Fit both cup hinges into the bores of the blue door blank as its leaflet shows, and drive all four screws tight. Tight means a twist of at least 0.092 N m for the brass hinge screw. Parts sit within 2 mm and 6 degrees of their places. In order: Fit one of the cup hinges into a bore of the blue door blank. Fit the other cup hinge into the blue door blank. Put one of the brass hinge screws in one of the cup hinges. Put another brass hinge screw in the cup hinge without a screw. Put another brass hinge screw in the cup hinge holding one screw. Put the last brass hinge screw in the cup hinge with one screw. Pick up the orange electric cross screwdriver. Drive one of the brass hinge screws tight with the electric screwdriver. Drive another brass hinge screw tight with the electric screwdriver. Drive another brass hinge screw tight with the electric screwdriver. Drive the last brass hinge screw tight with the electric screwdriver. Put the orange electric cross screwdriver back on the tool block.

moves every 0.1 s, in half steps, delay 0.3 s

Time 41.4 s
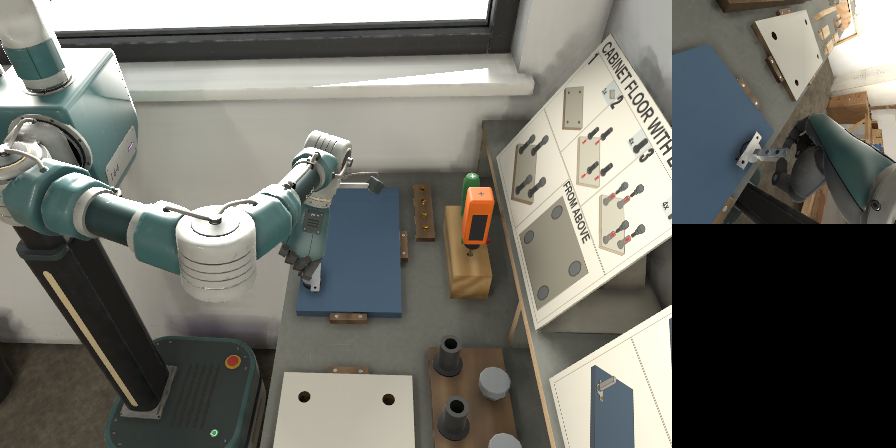C545 R471691417461591516499517401005t518532607i518560608m506545562r490543555l478542551e454623364

R498502499496500499500
R498500506492500501500
R498502514484500500500
R498502517479500500500
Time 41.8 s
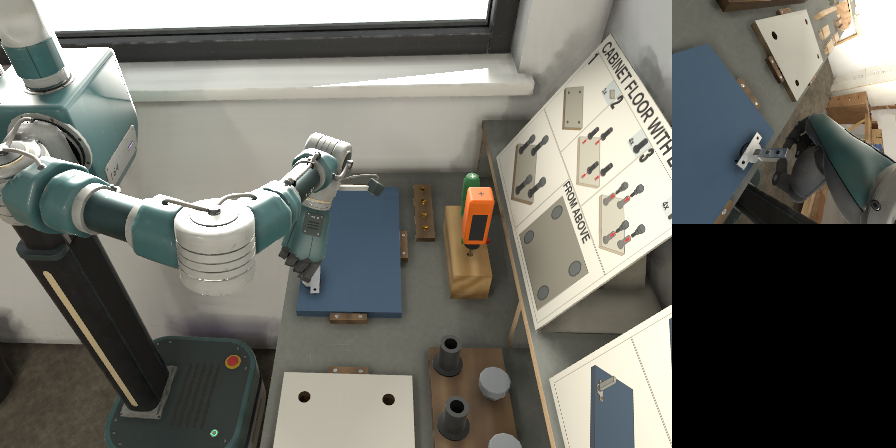C545 R471691416461591516499517401005t518532607i518560608m506545562r490543555l478542551e454620365

R498504517479500500500
R498506514484500500500
Re509446545
R497500503497500500500
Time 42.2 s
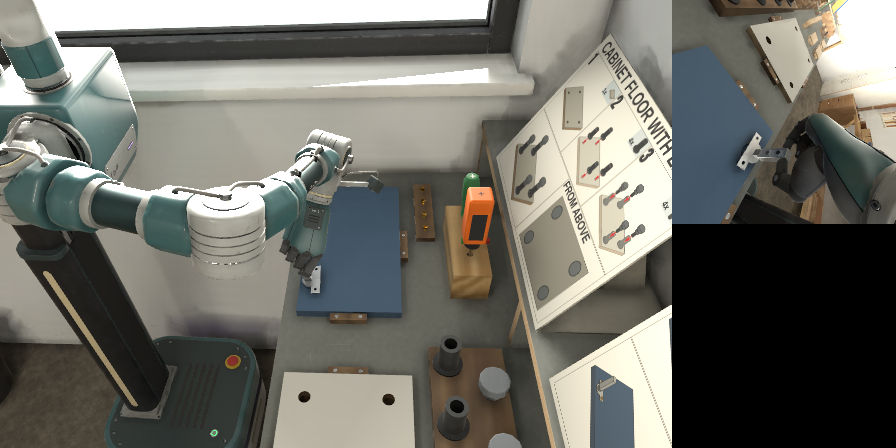C545 R471692418461592507499507400005t517532607i518560608m506545562r490543555l478542551e456620371

hold
hold
hold
hold
